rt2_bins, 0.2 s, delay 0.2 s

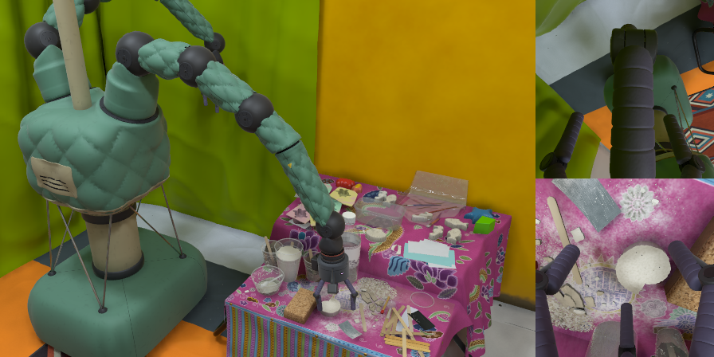R 56 -775 38, -2 -14 -99, -78 62 -7, 90. L 527 -90 361, 0 0 -100, 0 -100 0, 102. Camera -949 -1107 948, 79 43 -45, 47 -88 -1

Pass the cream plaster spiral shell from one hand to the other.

0 128 128 125 128 128 128 30 128 128 128 128 128 128 0
